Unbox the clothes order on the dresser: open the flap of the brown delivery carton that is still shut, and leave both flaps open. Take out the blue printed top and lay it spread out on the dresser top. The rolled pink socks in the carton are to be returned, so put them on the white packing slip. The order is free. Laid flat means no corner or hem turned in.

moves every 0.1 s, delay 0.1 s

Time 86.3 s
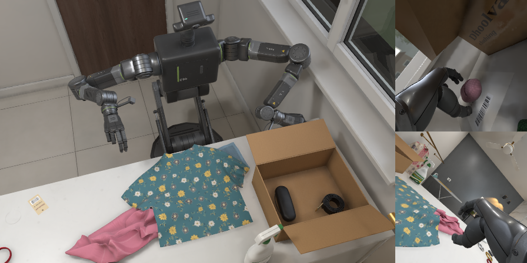C553 R424804458514577438532437429050t515514624i524579625m506579625r490540566l478540559e360817556 L624837503557581514422549539068t515495624i524412625m506412625r490459565l479461559e618775561

L488466523496504500500e507487528
L487463528493507500500e509490538
L487458525492508501500e509492542
L485452515491508501500e505492534
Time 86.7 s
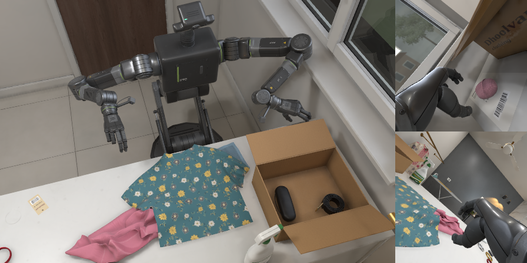C553 R424804458514577438533437429050t515514624i524579625m506579625r490540566l478540559e360817556 L619824512558582505424551541068t515495624i524412625m506412625r490460566l479461560e621770572

L484448502491509501500e501489525
L483448494491509501500e499488517
L485454493493508501500e496486511
L489464494494505500500e498489507
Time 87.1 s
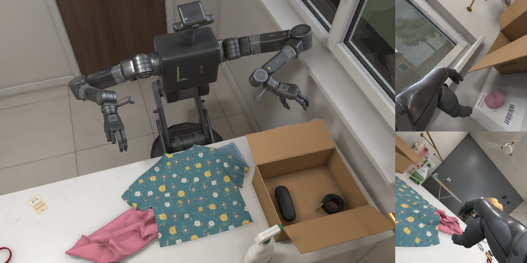C553 R424804459514577438532437429050t515514624i524579625m506579625r490540566l478540559e360817556 L612803512556582487429555543068t515495624i524412625m506412625r490460566l479461560e622766584

L494476496496503500500
L498489498498502500500
L500497499
hold
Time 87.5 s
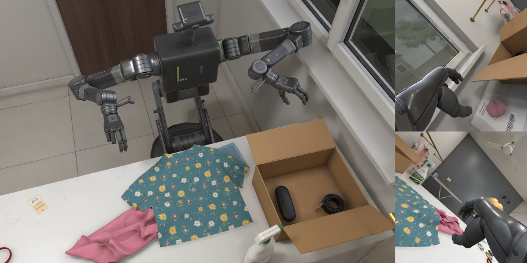C553 R424804459514577438532437429050t515514624i524579625m506579625r490540566l478540559e360817556 L609795511555581481430557543068t515495624i524412625m506412625r490460566l479461560e622763586

hold
hold
hold
hold
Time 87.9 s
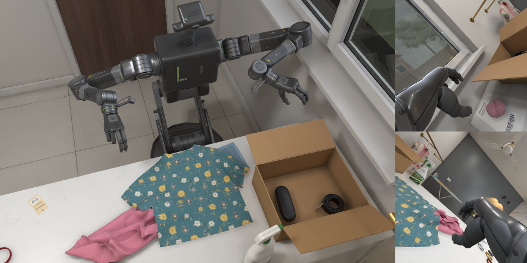C553 R424804459514577438532437429050t515514624i524579625m506579625r490540566l478540559e360817556 L609795511555581481430557543068t515495624i524412625m506412625r490460566l479461560e622763586

hold
hold
hold
hold
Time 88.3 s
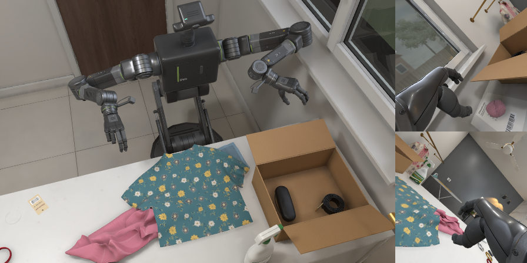C553 R424804459514577438532437429050t515514624i524579625m506579625r490540566l478540559e360817556 L609795511555581481430557543068t515495624i524412625m506412625r490460566l479461560e622763586

done
